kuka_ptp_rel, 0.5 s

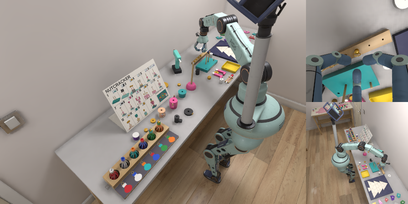R joints 39 58 52 5 65 106, 510 -422 71, 0 0 -100, -84 -55 0, 25, tips 0 -21 133, 18 10 133, -17 10 132. Torso joints 282. Base. Camera -169 996 970, 48 -53 -70, -77 -63 -6

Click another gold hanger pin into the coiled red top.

PTP_REL {A1 -0.28, A2 2.85, A3 -0.22, A4 0.10, A5 -2.65, A6 0.02}
GRIP(25.3)
